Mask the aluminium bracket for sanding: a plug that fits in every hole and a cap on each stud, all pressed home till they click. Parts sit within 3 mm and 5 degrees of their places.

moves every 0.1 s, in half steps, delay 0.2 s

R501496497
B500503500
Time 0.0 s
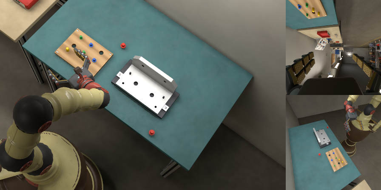C569 R448857417440535572425506434132e445748325

B500511500
B500523500
B500534500
B500544500
B499552500
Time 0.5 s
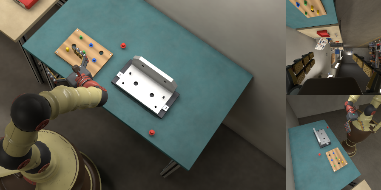C569 R444856420440534572425506434132e442748327

B499557500
R498498497 B499560500
B500561500
B500560500
B500556500
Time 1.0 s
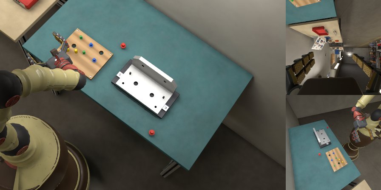C569 R421857438440535572425506434132e421748343

B499549500
B499540500
B500529500
B500518500
hold
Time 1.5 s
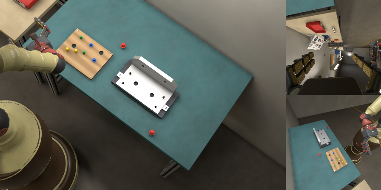C569 R401857453440535572425506434132e400748359

hold
hold
hold
hold
hold
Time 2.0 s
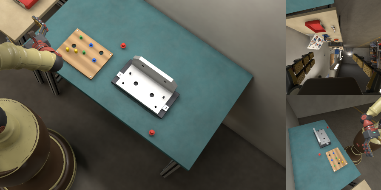C569 R400857455440535572425506434132e397748362

hold
hold
R502500496500500500460
R505506497497498499460
R512520500490494499460
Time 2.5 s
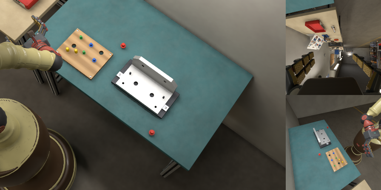C569 R400857455440535572425506434132e397748362

R522536501483490498500
R537562504472486495460
R548584502463484492460
R562600503457482486460
R571610503456480479460
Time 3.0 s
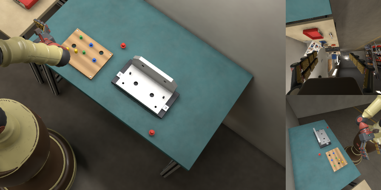C569 R405867456435546561430497428110e404750369

R578614503455480475460
R585608506457482470460
R600584516459484461460
R615560526462484455466
R624540539468486449500
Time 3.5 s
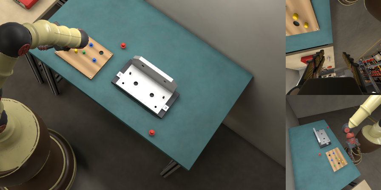C569 R424895458439575526441479422064e420761389

R628536549473490446500
R624540558483492447500
R614548561490494450500
R597554559495496456500
R578554552500496463500
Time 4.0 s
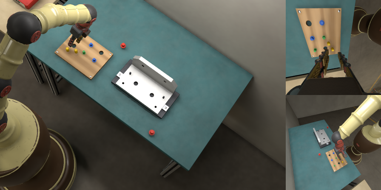C569 R455908470474597500441485420034e425770405

R557546539503498473500
R538534526505500481500
R521518513505500488500
R509506504
R503500498502500496500
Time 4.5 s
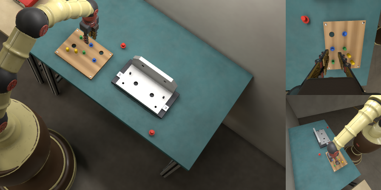C569 R472921481498600499441498420034e428781416

R501498497
hold
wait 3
R500494496
R499492494
hold
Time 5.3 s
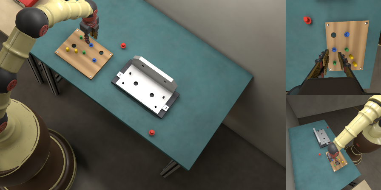C569 R472921481500600500441500420034e428781417

hold
hold
hold
hold
hold
R502500496500500500491
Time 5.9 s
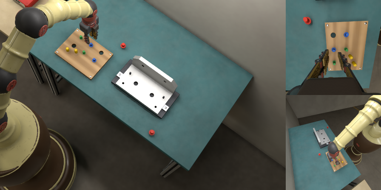C569 R472921481500600500441500420034e428781416

R501506495
R502516492
R500526493
R501532495
R501534497
R501532497
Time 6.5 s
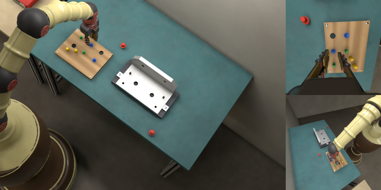C569 R473925480500600500441500420030e429782417

R498530497500500500494
R498522497
R501512497
R501502497
hold
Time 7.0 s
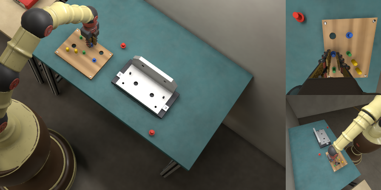C569 R473933480500600500441500420019e431788420

R501496497502500499481
hold
hold
hold
hold
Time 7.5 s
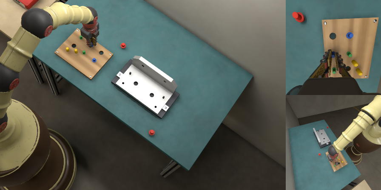C569 R473934480500600500441500420011e431788420

R499496498
hold
hold
hold
R501486497
R501474497
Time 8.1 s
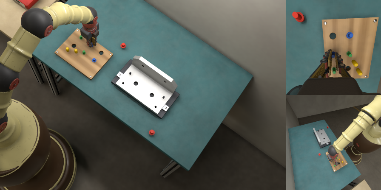C569 R473934480500600500441500420010e431788420

R501450497
R503434494503500501500
R518432480520508502500
R535448461538516506500
R546470448547522505500
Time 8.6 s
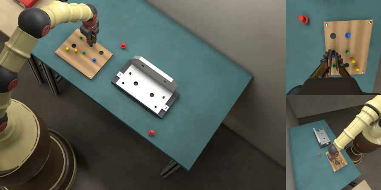C569 R473925480501600501441501419010e429783417

R551486448546524503500
R548498451543526503500
R548500451542528501500
R550498450541528499500
R551498445543530498500
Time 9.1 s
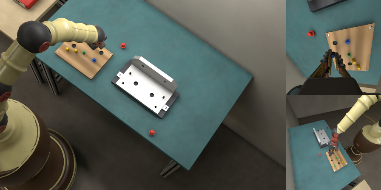C569 R483919470500593536427525436010e434774398

R555498440545534497500
R561498437547536493500
R564498435548536491500
R566500434546536487500
R566498434546534483500
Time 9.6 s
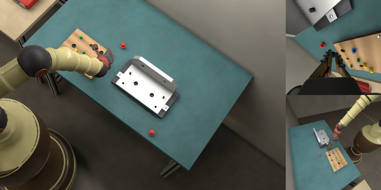C569 R497918456516573566415544471010e433783379

R566496434544532479500
R566496434543528475500
R564498435541524471500e550580478
R563498433539520468500
R559496438535516468500e569582483
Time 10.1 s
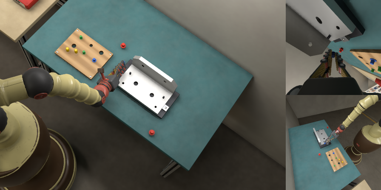C569 R515918440544540580421559515010e435800367

R548496447529510470500
R532496463520506475500
R515496478513502483500
R504494491507500492500
hold
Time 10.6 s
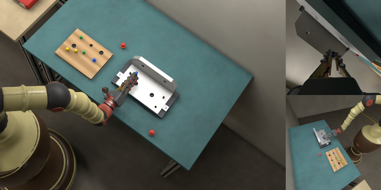C569 R529918425559505581440569540010e449818362

hold
hold
hold
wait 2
R495498503
hold
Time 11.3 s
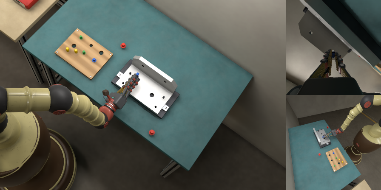C569 R530918424559501581442570542010e450821361

hold
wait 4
R503490510502502499500
R509486523
R519484537499504498500
R522486543
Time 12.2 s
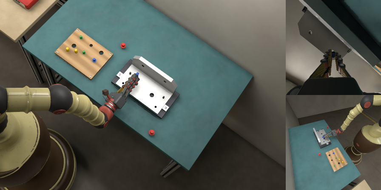C569 R530918425559500580443570542010e450821362

R522490538
R519494528
R515494521
R511496519
R509496516
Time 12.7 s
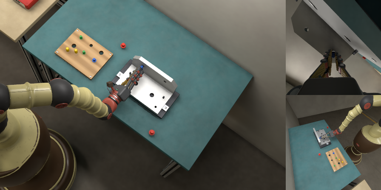C569 R535916434561500579444571543010e451821367

R507494512
R505494509
hold
hold
R502494503
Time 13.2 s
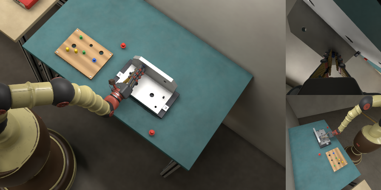C569 R537916437561500579444571543010e451822369

R497496499500500500514
R497496499500500500509
hold
R497496499
hold
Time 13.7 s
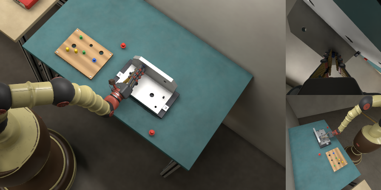C569 R537916437561500579444571543010e451822369

hold
hold
hold
hold
R490496490500500500515
R480496477
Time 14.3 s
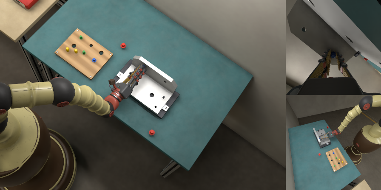C569 R537916437561500579444571543019e451822369

R468496461
R461496456499500503500
R454496476500498521500
R453496502498496540500
R445498525492488553500
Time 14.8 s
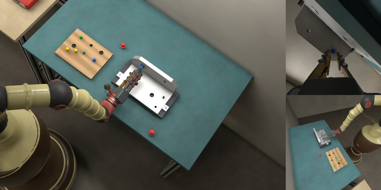C569 R531916429561502579442570543023e449819365

R441498534487482558500
R438498536484474553500
R436498537480466546500
R436500537477460536500
R436498537474456527500
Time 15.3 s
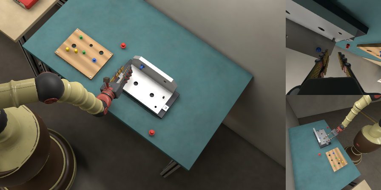C569 R517917436542533585413540528034e444801365

R433500536471452517500
R435498535467450507500
R435498535461450500500
R435498535457448493500
R435496535450448485500
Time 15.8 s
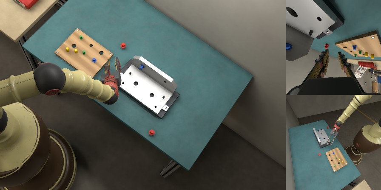C569 R501918445502558581405525484034e445790369

R436500533445450481500
R444502530440456477500
R449506527442460476500
R455510526441466474500
R457520522441470474500
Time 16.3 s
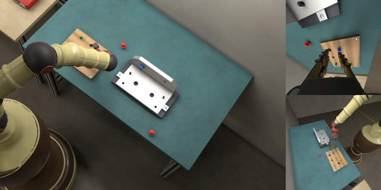C569 R486919453486589543424519438034e438779383

R468522521449478476500
R478518513463486484500
R490508506481494490500
hold
R501496497499500498500
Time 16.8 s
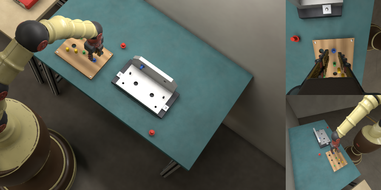C569 R478924458499600502440501420034e431778401

hold
hold
hold
hold
hold
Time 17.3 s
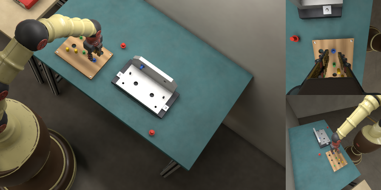C569 R478924458500600500440500420034e430778403

R500498496
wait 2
R501496497
hold
R501496497500500500491
R501500497
R501506497
R501518497
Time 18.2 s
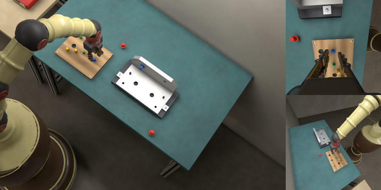C569 R478924458500600500440500420034e430778403

R499528498
R499534498
R499530498500500500494
R500522496
R500512496
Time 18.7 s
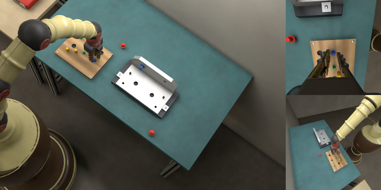C569 R478930458500600500440500420025e432782405

hold
R499498498
R499498498502500499481
hold
hold
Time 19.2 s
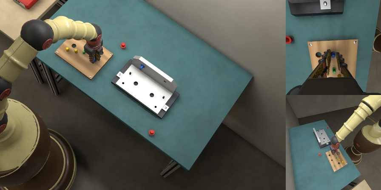C569 R478933458500600500440500420019e433784406

hold
hold
hold
hold
hold
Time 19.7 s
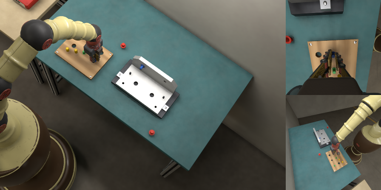C569 R478934458500600500440500420011e433784406

R499486498
R499472498
R501448497
R503432494503500501500
R527428479518508503500
R551438461538516506500
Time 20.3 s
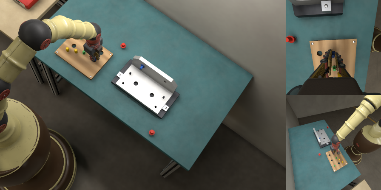C569 R478929458500600501440501420010e431781404

R572456449550524506500
R578472443552528502500
R581484441551532500500
R586488441553534499500
R589488439552536498500
